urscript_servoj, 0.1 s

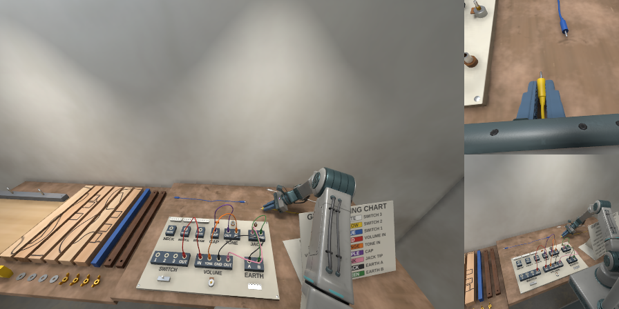R joints 23 61 9 84 47 61 41, 628 -8 28, 4 76 -65, 100 -4 2, 10. Torso joints 586. Base. Camera 14 153 770, 85 5 -53, 6 -100 0
servoj([0.4101, 1.0725, 0.1579, 1.4579, 0.8144, 1.0612, 0.7130])
rq_move(231)
set_torso([0.586])
set_base([0.000, 0.000, 0.0000])

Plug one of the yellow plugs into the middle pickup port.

servoj([0.3327, 0.9634, 0.1718, 1.5514, 0.8293, 0.9329, 0.7130])
rq_move(254)
